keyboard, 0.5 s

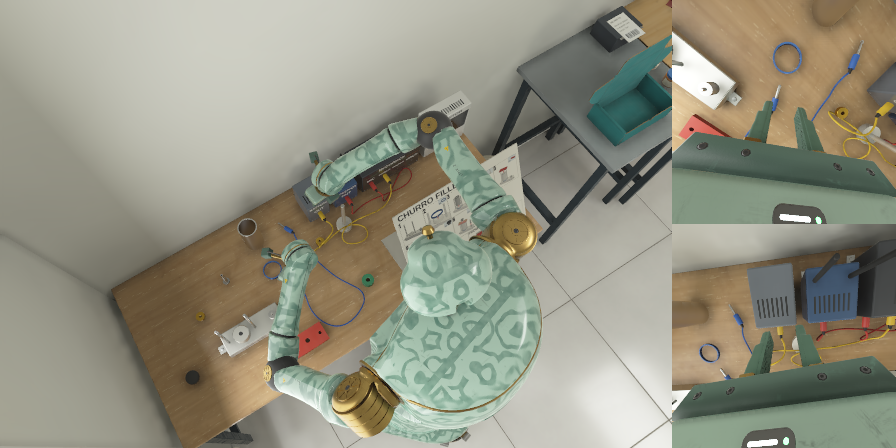R -115 1464 696, -16 96 22, 79 -1 62, 32. L -203 1508 477, -21 97 14, 49 -2 87, 32. Base. Camera 1624, -5 92 38, 100 5 0

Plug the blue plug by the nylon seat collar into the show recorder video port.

B 3 10 0.4
